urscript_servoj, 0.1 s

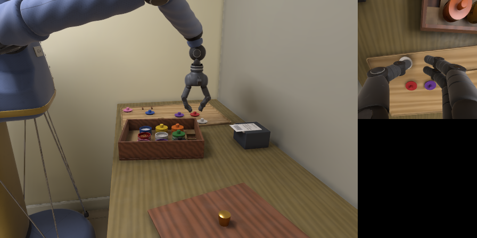R joints 108 27 -119 93 -69 16 -11, 829 -150 102, -1 0 -100, -97 25 1, 30, tips 0 -27 176, 15 26 178, -15 26 178. Torso joints 671. Base. Camera 386 -1275 475, 29 90 -34, 95 -30 1
servoj([1.8917, 0.4716, -2.0799, 1.6228, -1.2040, 0.2714, -0.1914])
rq_move(204)
set_thumb([0.000, -0.027, 0.176])
set_index([0.015, 0.026, 0.178])
set_middle([-0.015, 0.026, 0.178])
set_torso([0.671])
set_base([0.000, 0.000, 0.0000])

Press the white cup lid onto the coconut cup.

servoj([1.8650, 0.4117, -2.0858, 1.5146, -1.1925, 0.2841, -0.2292])
set_torso([0.669])
set_base([0.000, 0.000, 0.0004])
